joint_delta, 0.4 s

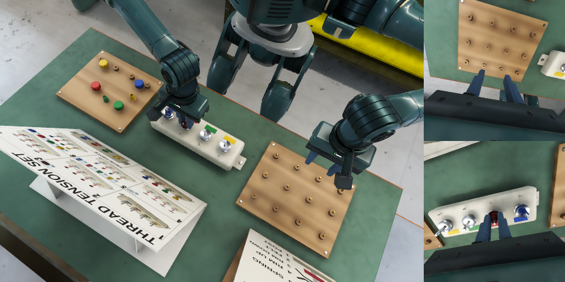R joints 106 13 -110 91 -74 74 -108, 451 -11 71, 0 0 -100, 1 -100 0, 15. L joints 115 69 -108 111 -79 92 -138, 406 329 129, -1 0 -100, 1 -100 0, 42. Torso joints 360. Base. Camera 734 225 706, -38 -21 -90, -53 85 3

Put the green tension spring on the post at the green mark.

R502501501501501501500513 B500500500
